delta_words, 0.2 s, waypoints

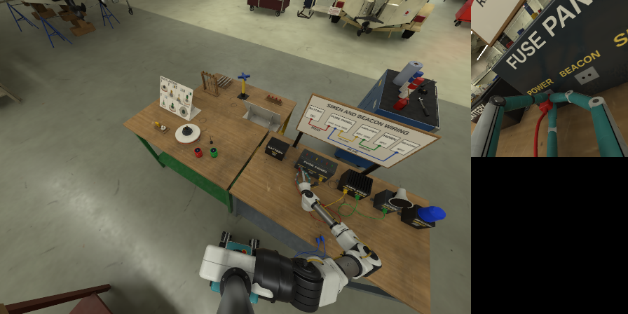R 502 1075 568, 15 24 96, 26 93 -27, 6, tips 0 -9 198, 6 3 197, -7 11 199. Base. Camera 1123, 0 84 54, 100 0 0

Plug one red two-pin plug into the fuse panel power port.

R right 3 down 2 away 6 tipnear 1 cw 6 open 31t500529487i469483482m533475480 B500500500
